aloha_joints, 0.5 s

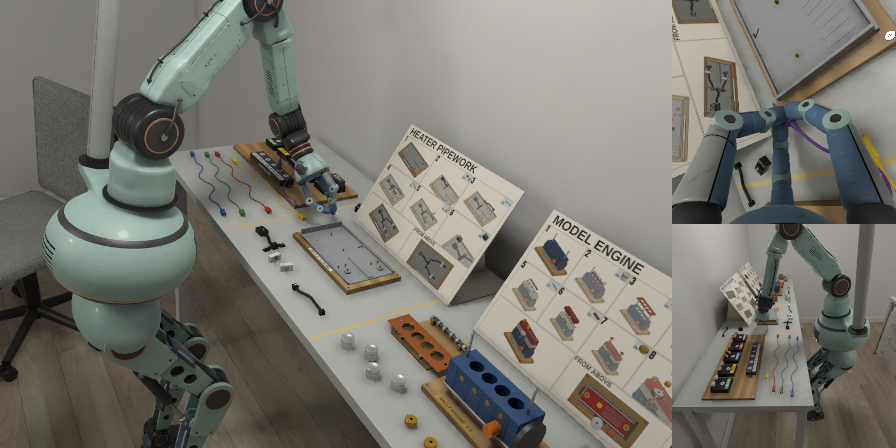R joints -13 31 126 -82 45 -22, 410 -75 58, 23 -64 -73, -26 68 -68, 4, tips 0 -6 142, 10 3 145, -13 2 145. Torso joints 258. Base. Camera -364 -1293 807, 48 73 -48, 86 -50 9
[-0.220, 0.539, 2.197, -1.436, 0.786, -0.378, 0.03, 0.000, -0.006, 0.142, 0.010, 0.003, 0.145, -0.013, 0.002, 0.145, 0.258, 0.000, 0.000, 0.000]

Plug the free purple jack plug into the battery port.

[-0.132, 0.272, 2.232, -1.152, 0.561, -0.531, 0.00, 0.000, -0.001, 0.140, -0.010, -0.003, 0.133, 0.010, -0.002, 0.133, 0.258, 0.000, 0.000, 0.000]
